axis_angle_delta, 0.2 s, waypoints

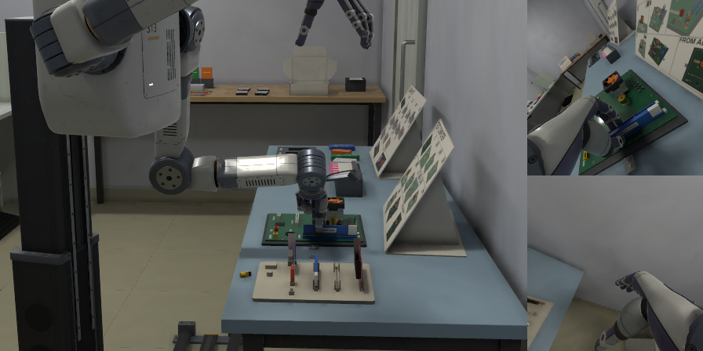R 451 17 1336, 0 0 -100, 100 0 0, 96, tips 15 -12 123, 21 106 124, 4 106 125, -13 107 122, -28 104 102. L 320 509 845, -1 16 -99, 22 -96 -15, 15, tips 15 -32 124, 24 -62 125, 5 -62 126, -10 -41 59, -22 -41 54. Base. Camera 748 -1411 1431, -28 93 -23, 96 28 0

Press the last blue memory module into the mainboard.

right position: 0.0 0.0 0.0
left position: 0.1 -0.1 0.3; rotation: -0.16 0.98 0.08 0.4; gripper: 1.5; thumb: 0.0 0.1 0.0; index: 0.0 0.0 0.0; middle: 0.1 0.0 0.0; ring: 0.0 0.0 0.4; little: 0.1 0.1 0.4
base: 0.0 0.0 0.0
